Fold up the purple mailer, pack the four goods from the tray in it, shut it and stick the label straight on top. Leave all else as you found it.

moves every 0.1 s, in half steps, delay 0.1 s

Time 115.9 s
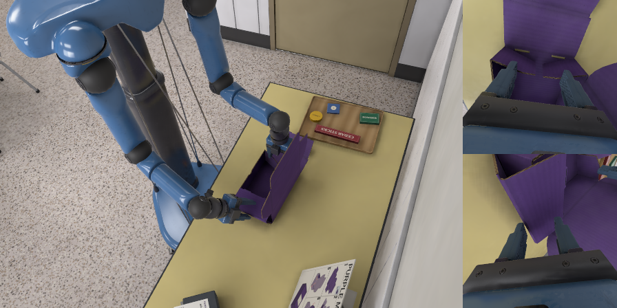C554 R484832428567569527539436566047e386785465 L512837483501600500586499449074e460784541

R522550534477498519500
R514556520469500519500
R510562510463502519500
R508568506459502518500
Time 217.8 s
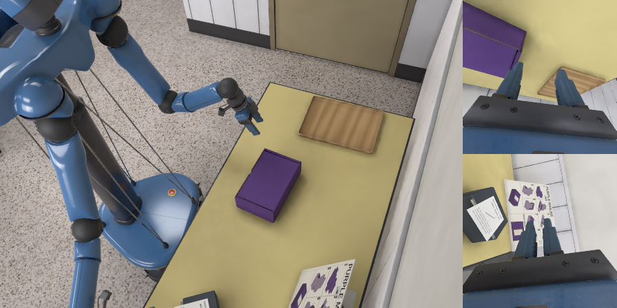C554 R412807329598500522500400500016e349797395 L493820509542590491522500598056e402805538

R500538500e500540500 L500538500e500540500
R500536500e500540500 L499536501e500540500
R500538500e500540500 L500538500e500540500
R499538501e500540500 L500538500e500540500
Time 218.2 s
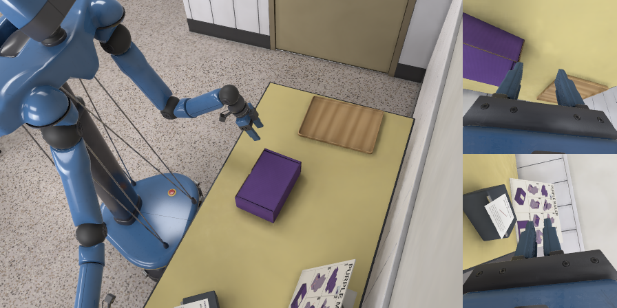C554 R412816329598500522500400500016e349806395 L493829509542590491522500598056e402814538

R499538501e500540500 L500538500e500540500
R500536500e500540500 L500536500e501540499
R500528500e501542501 L500528500e504538499
R500516500e500528503 L500516500e504526499
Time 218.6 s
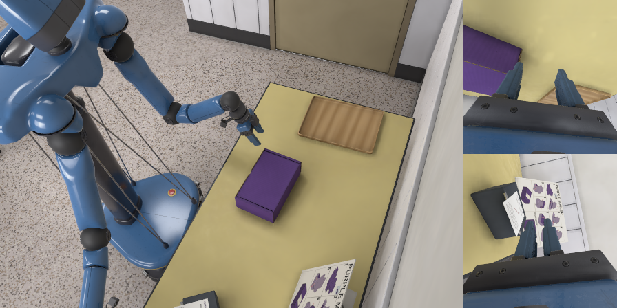C554 R412824329598500522500400500016e349815395 L493836509542590491522500598056e403822538

hold
hold
hold
L499502501
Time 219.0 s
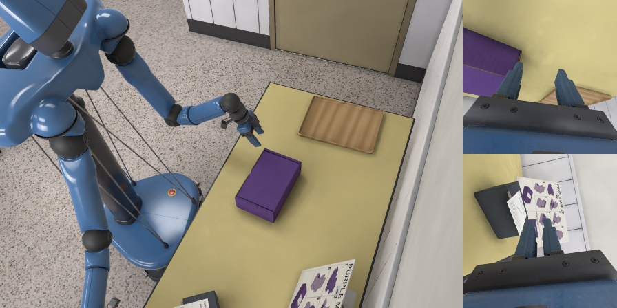C554 R412824329598500522500400500016e349816396 L493837509542590491522500598056e403823538

hold
R501514501500500500510
R503558506
R504584510
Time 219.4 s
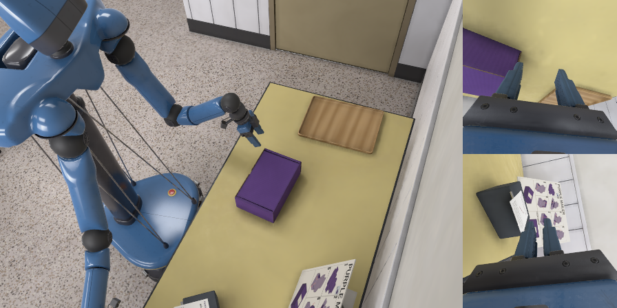C554 R412830330598500522500400500016e349816395 L493837509542590491522500598056e403824538

R503554506
R501516501
hold
hold
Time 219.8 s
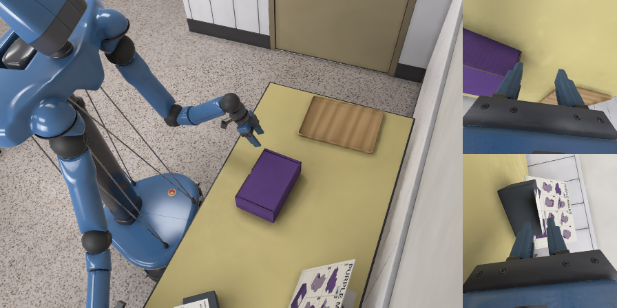C554 R413837330598500522499400500026e349815394 L493837509542590491522500598056e403824538

hold
hold
hold
R523500506501498501500
R545498512
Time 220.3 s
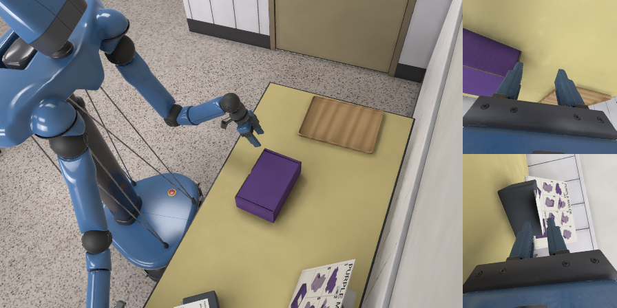C554 R415837331597500523500400500026e350815394 L493837509542590491522500598056e403824538

R548498512
R538500511
R521500505
hold
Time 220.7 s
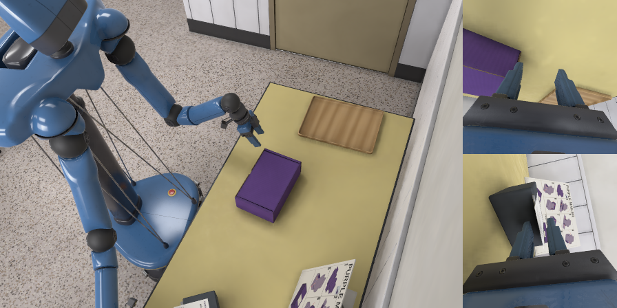C554 R423837333597500523500400500026e353816396 L493837509542590491522500598056e403824538

hold
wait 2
R500500500500500500474
hold
hold
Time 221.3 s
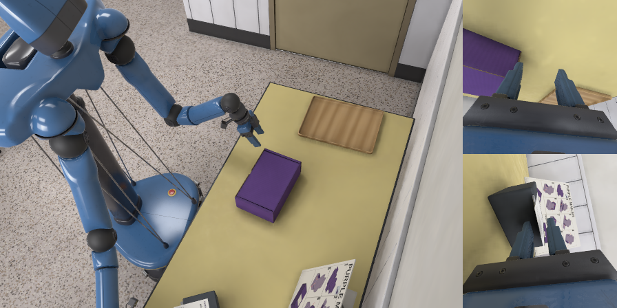C554 R423837333597500523500400500021e353816396 L493837509542590491522500598056e403824538

hold
hold
hold
hold
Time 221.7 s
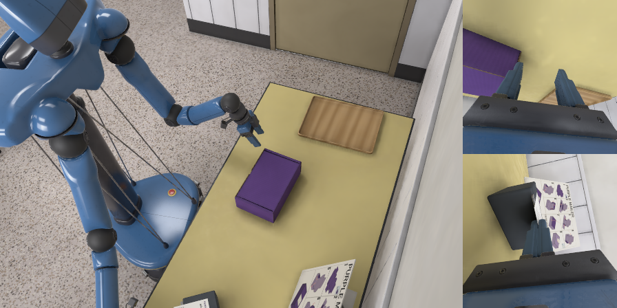C554 R423837333597500523500400500000e353816396 L493837509542590491522500598056e403824538

hold
R496472504 L506492483504518493460
R494448511 L513484468510538485460
R508446534499504501500 L516480462513544482460
R524458560500506500500 L516480462512544483500
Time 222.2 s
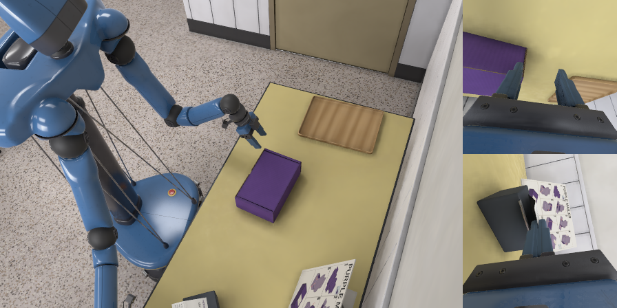C554 R423828336598501521501400500000e352820402 L495834503547587486543491590056e403823537

R541474583500506500500 L515482463512544483500
R551486596500508500500 L515484463512544483460
R553492601501510499500 L515482461512544483469
R552492603501510499500 L513482462510542482500
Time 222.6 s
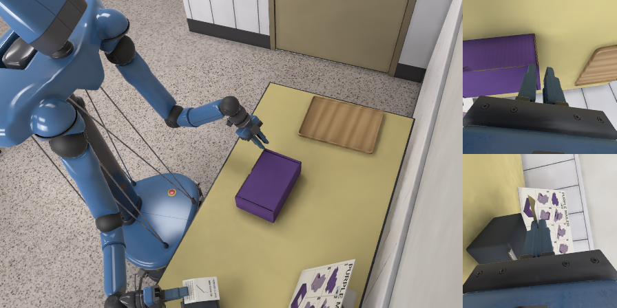C554 R434825356599501515502400500000e352828423 L499830495552582477568476569016e405822535

R552492603500508500500 L512482461510544482500
R552492603500508500500 L513482462512544483500
R553492601500510500500 L513482462512544483500
R555492600500512500500 L512484463512544483500
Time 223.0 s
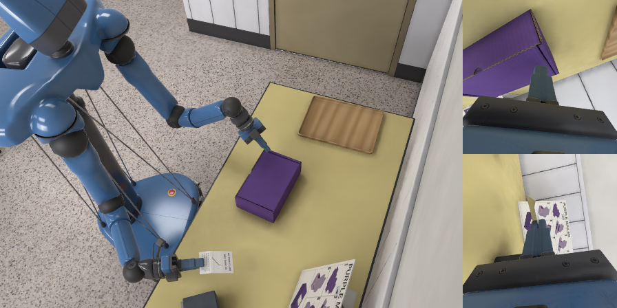C554 R446823379600502508502400499000e347831443 L501827486553578466583461540000e407821534

R555492600501512499500 L512482463513542482500
R555494600501512499500 L511482462513542482500
R555496600500512500500 L511482462510544482500
R552496594499514501500 L510484465510542485500
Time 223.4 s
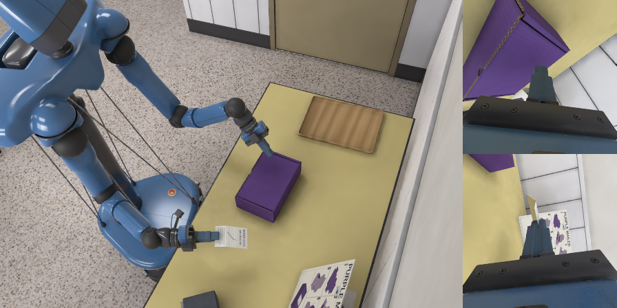C554 R458821401600502498502400499000e337831452 L504823477550574456585447508000e411818532

R543496576499512501500 L509486472509534486500
R533498557500510500500 L506490477507526490500
R529500547501508501500 L505492482506522492500
R527500549501508501500 L505492482506522492500
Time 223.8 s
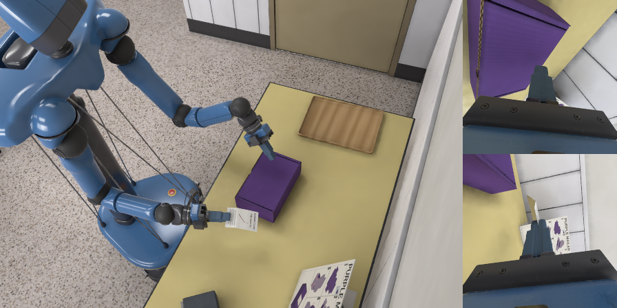C554 R466821415599503489503400499000e334831450 L506821472546573450579441485000e415816530

R525498546500508500500 L504492485504518493500
R522500540499508501500 L503494486504516493500
R521500536500508503500 L503494486504516493500
R521500536501508501500 L503492486504516493500
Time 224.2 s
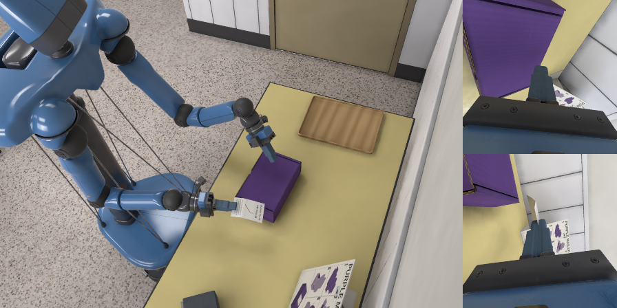C554 R471821425598504483504400499000e336831447 L507819469543573446573437473000e417814529

R521500536501508501500 L503492486504516493500
R523500544500508503500 L503492483504520493500
R527502551500512503500 L505492482506524492500
R530502554501514501500 L506490480507524490500
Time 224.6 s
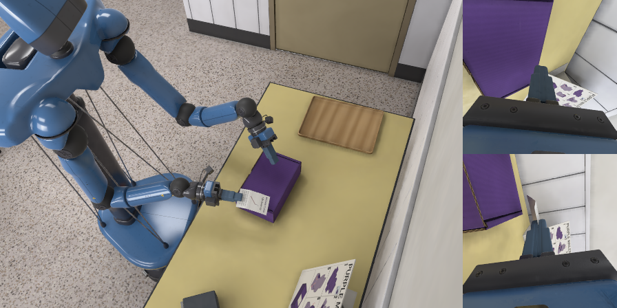C554 R477821434597505476505400498000e341831446 L507818465539572443564434460000e420812528

R534502561500516503500 L506490477507528490500
R541504577501520504500 L508486470509536486500
R548506593503522506500 L509486466512540483500
R551506598501524507500 L509484463512542483500
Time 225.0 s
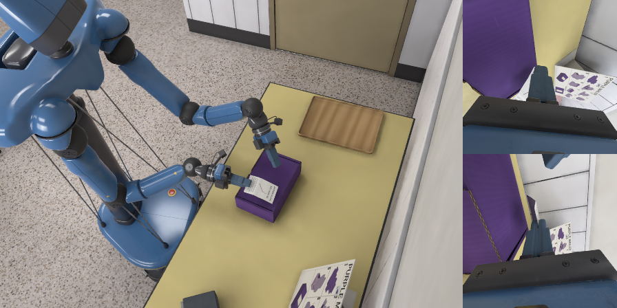C554 R486822451592508462507400496000e357831449 L509815458531573439544432441000e426806524

R542504587500522506500 L508486468510538485500
R520502550 L503492483506522492500
R504500513501502501500 L500496494
R497500497
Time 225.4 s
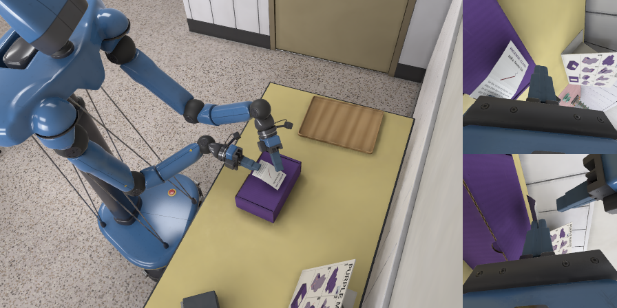C554 R492823463587511453510401495000e369827457 L510813454524574438527433431000e430801522

hold
hold
hold
L501500504
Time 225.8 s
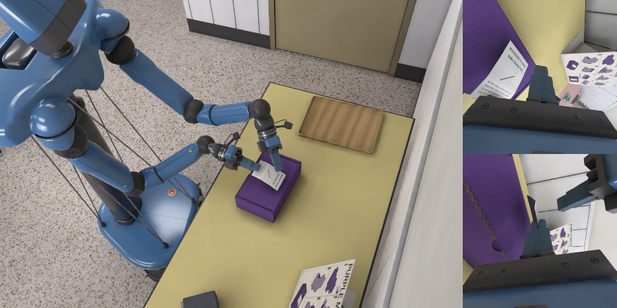C554 R492823463588511453510401495000e369828457 L510813454524574438527433431000e430801522

R501500499
hold
R500500500
hold
L500500500
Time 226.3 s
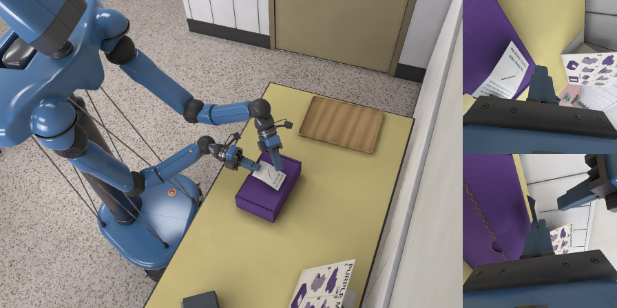C554 R492823463588511453510401495000e369827457 L510813454524574438527433431000e430801522

R497516500501502504500 L500522494
R496536501504504507500 L500552486500502500500
R497542503504504507500 L502566484500504500500
R499538501503502506500 L502564487
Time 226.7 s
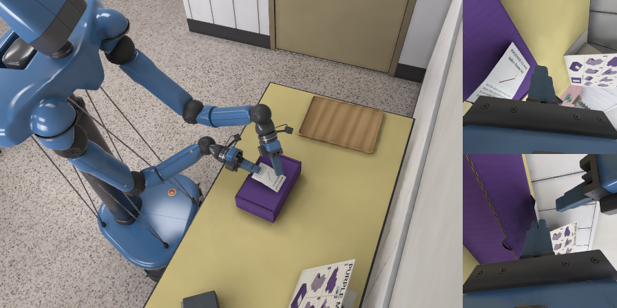C554 R491829463586515451513401493000e369827457 L511823452523574437526433430000e428802522

R499524501503500503500 L500554492
R499508501501500501500 L499546496
L499536499
L500528500
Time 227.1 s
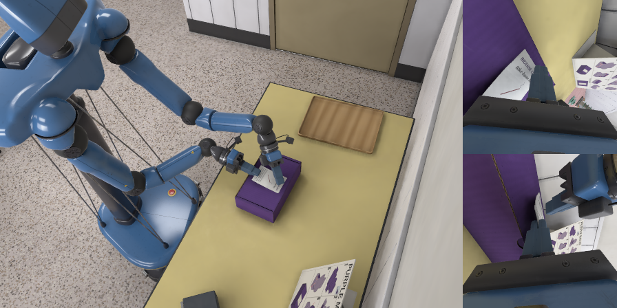C554 R491832463586517451515401491000e369827457 L511833451523574437526433430000e427804522

L500516500
hold
hold
R500496500500500500510
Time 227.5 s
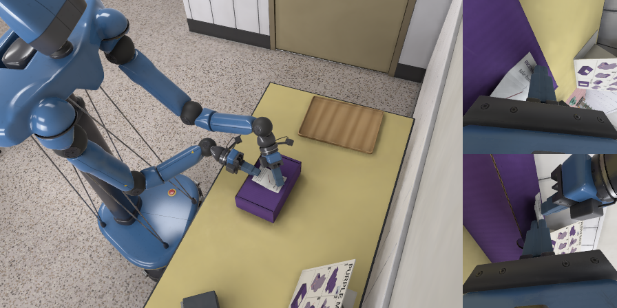C554 R491832463586517451515401491000e369827457 L511834451524574437526433431000e426804522

R500494500
R500494500
R496496501
R480498511
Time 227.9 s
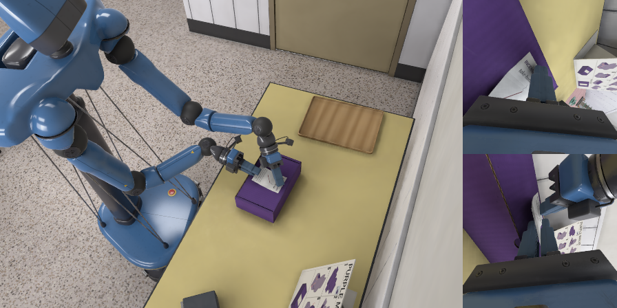C554 R491831464586517452515401491010e369827457 L511834451524574437526432431000e426804522

R461500521500500503500
R451510527503500506500
R454524528504500507500
R470544518504502507500
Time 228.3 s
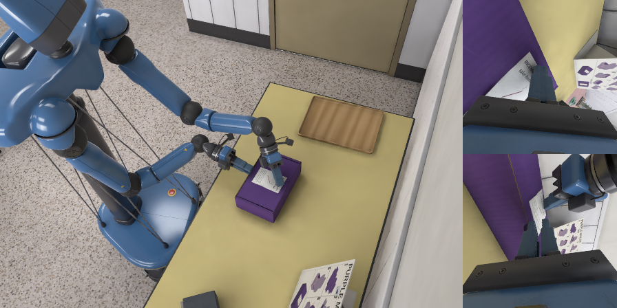C554 R481832469585520452517402490008e363829456 L511834451524574437526433431000e426804522

R484564510504502507500 L499510501
R494572503504500510500 L491510508
R501574499 L479512515
R507566496 L476512518
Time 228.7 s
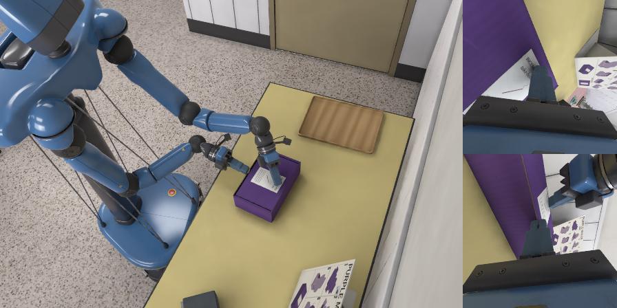C554 R479842469584522451519402489011e362829456 L508834452524573437525432431000e424807524

L469512519
L461510521503502503500
L461510521
L464510521
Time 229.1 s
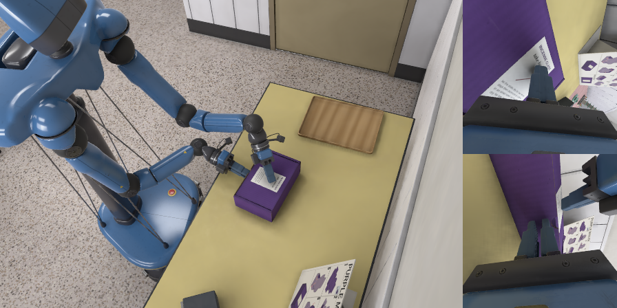C554 R480843470584523452520403488010e363829456 L501834456524574437525432431000e418813527

L466510522
L463510522
L464510521
L464510521
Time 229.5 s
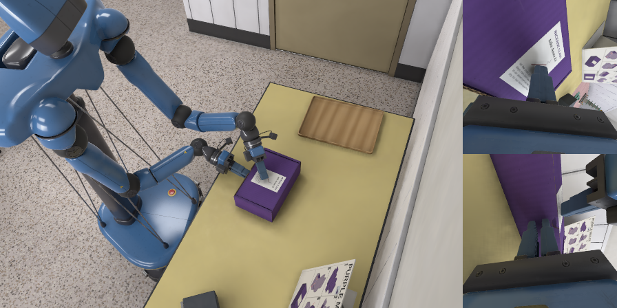C554 R480843470584524452521403488010e362829456 L494835460525573437524432431000e412817530

L466508519
L477508514
hold
L496508504
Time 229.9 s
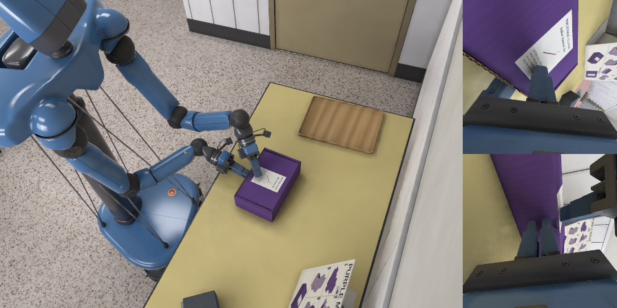C554 R480844470584524452521403488010e362829456 L490835462524573437525432431000e408820532

hold
R501500499500500500540 L496504504503500503540
R487492504500500500540 L497482506503500503540
R469482508500500503540 L500460511501500501540
R458464499503500506540 L508444526500500500540
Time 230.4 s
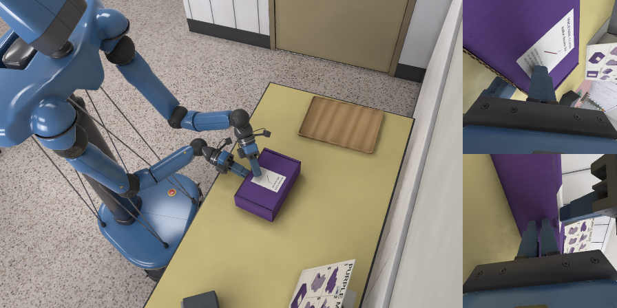C554 R478843470584524452521403488010e360830455 L490832463524574437525433430000e410819532

R454452484506500509540 L515442541501500501540
R454444472507500513534 L522444554501500501540
R455440465507502513500 L526448564500500500537
R455440465507502513500 L527448568
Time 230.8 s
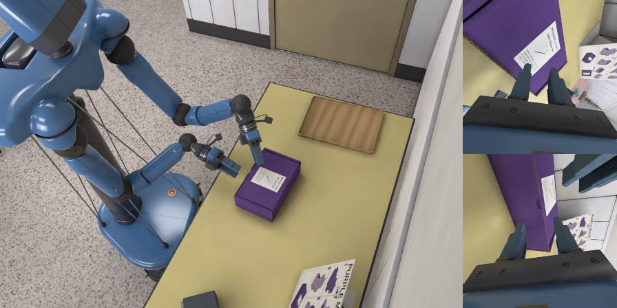C554 R468832466582533453529406484050e354831451 L494820473523574438526433430045e416816534

R457444467507500513500 L524450563
R472466480504500507500 L515470538
hold
R501498499 L500500500
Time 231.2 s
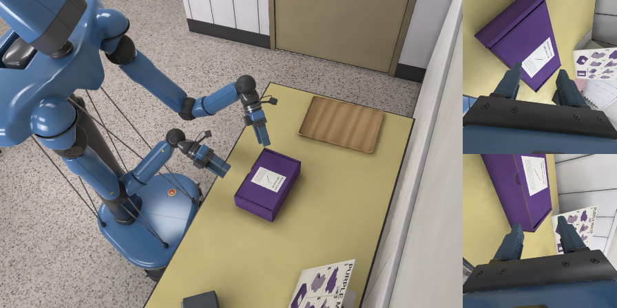C554 R460822461579541455536409480059e351831450 L498812484524574437526433430060e421814537

hold
hold
hold
hold
hold
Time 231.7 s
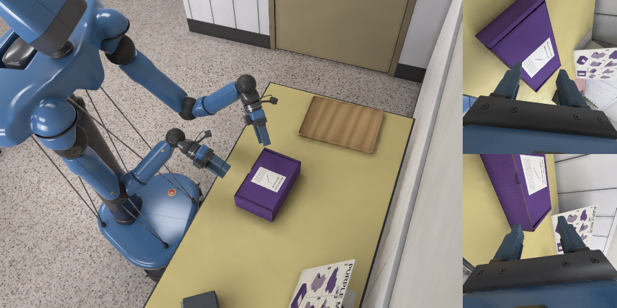C554 R461822461579540455535409480059e352831450 L498812484524574437526433430060e421814537

hold
R499498501 L499500499
hold
hold
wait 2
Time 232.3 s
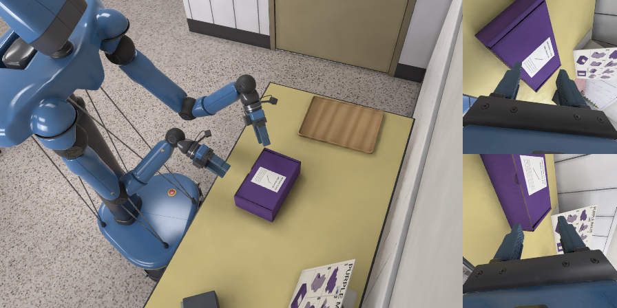C554 R461822461579540455535409480059e352831450 L498812484524574437526433430060e421814537

hold
hold
hold
hold
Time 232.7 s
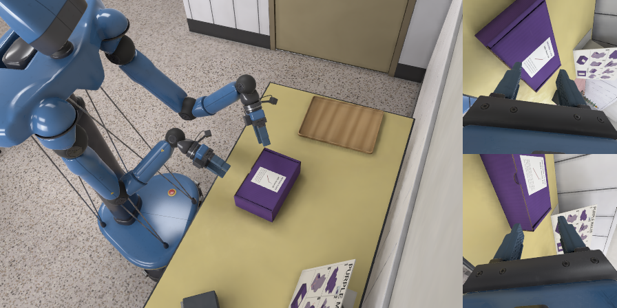C554 R461822461579540455535409480059e352831450 L498812484523574437526433430060e421814537

hold
hold
hold
hold
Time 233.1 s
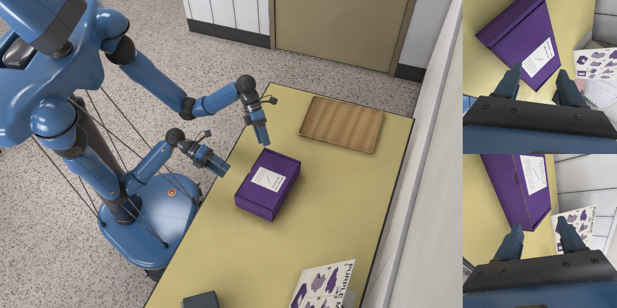C554 R461822461579540455535409480059e352831450 L498812484523574437526433430060e421814537

done
